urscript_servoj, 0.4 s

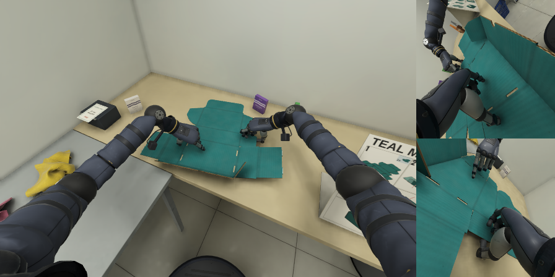R joints 57 20 -52 43 93 -64 -76, 659 -134 3, 7 11 -99, 21 97 12, 21, tips 17 21 107, 17 71 107, 6 43 74, -10 40 66, -22 39 60. L joints 41 28 -40 77 77 -72 -81, 582 126 15, 29 -6 -95, 16 99 -1, 67, tips 17 10 123, 15 -98 126, 6 -44 74, -10 -40 66, -21 -39 60. Torso joints 695. Base. Head 6 49. Camera 123 7 604, 65 7 -75, 10 -99 0
servoj([0.9921, 0.3471, -0.9038, 0.7511, 1.6202, -1.1240, -1.3310]) # right
rq_move(199) # right
set_thumb([0.017, 0.021, 0.107]) # right
set_index([0.017, 0.071, 0.107]) # right
set_middle([0.006, 0.043, 0.074]) # right
set_ring([-0.010, 0.040, 0.066]) # right
set_little([-0.022, 0.039, 0.060]) # right
servoj([0.7170, 0.4815, -0.6995, 1.3419, 1.3364, -1.2498, -1.4221]) # left
rq_move(78) # left
set_thumb([0.017, 0.010, 0.123]) # left
set_index([0.015, -0.098, 0.126]) # left
set_middle([0.006, -0.044, 0.074]) # left
set_ring([-0.010, -0.040, 0.066]) # left
set_little([-0.021, -0.039, 0.060]) # left
set_torso([0.695])
set_base([0.000, 0.000, 0.0000])
set_head([0.1049, 0.8554])

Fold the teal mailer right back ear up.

servoj([1.0410, 0.3368, -0.9826, 0.8999, 1.5007, -1.0724, -1.1312]) # right
rq_move(202) # right
set_thumb([0.017, 0.022, 0.106]) # right
set_index([0.016, 0.072, 0.108]) # right
servoj([0.7121, 0.4687, -0.7110, 1.2976, 1.3379, -1.2512, -1.4567]) # left
rq_move(119) # left
set_thumb([0.019, 0.007, 0.123]) # left
set_index([0.021, -0.094, 0.127]) # left
set_little([-0.021, -0.040, 0.059]) # left
set_torso([0.694])
set_base([0.000, 0.000, 0.0004])
set_head([0.1025, 0.8526])
